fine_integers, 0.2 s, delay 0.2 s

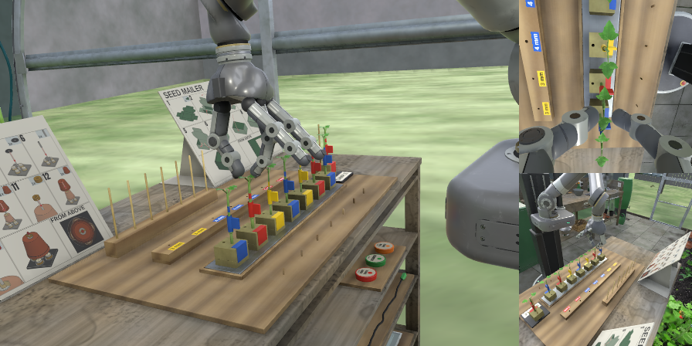R 538 51 170, -9 7 -99, -98 -17 8, 14, tips 0 -20 176, 30 125 157, 0 17 178, -30 125 157. Camera -17 679 381, 62 -74 -26, -78 -62 -8
53782,5053,16964,23916,-20232,-1806,1398,0,-1982,17624,3034,12461,15698,0,1747,17787,-3034,12484,15681

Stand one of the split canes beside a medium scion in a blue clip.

60135,8811,18962,27084,-15168,-1592,1472,0,-1963,17623,3034,12488,15730,0,1757,17782,-3034,12523,15702
